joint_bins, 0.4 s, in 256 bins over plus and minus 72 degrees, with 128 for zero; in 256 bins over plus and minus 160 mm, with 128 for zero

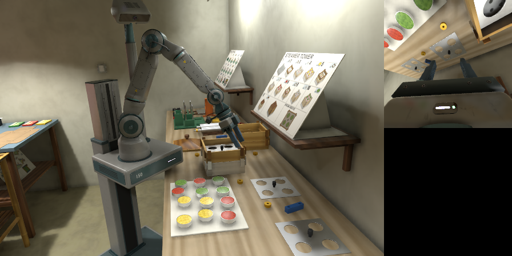R joints -54 17 -20 124 -11 13 28, 480 263 201, 45 14 -88, -29 96 1, 60. Torso joints 519. Base. Camera 1078 -683 615, -65 70 -29, 74 67 -6

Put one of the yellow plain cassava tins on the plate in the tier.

183 131 162 122 165 134 49 140 128 128 128 128
